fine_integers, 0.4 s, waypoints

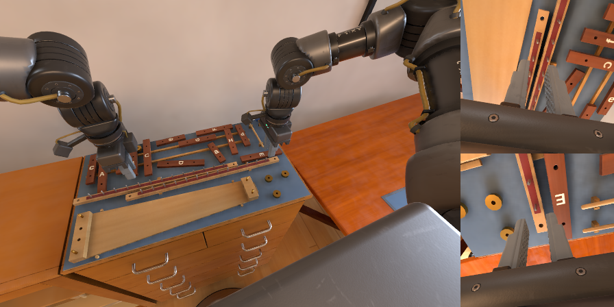R 472 -314 1035, 0 1 -100, 100 -9 0, 23. L 508 93 1092, 0 0 -100, 100 -9 0, 20. Base. Camera 121 -30 1521, 60 -25 -76, -39 -92 0
47190,-31435,103535,-23173,-21127,-54,2266,50778,9326,109210,23197,21171,82,2003,0,0,0

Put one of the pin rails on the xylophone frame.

47175,-31432,103542,-23180,-21246,9,2266,51027,9879,105140,23207,21136,78,2003,1,-1,6
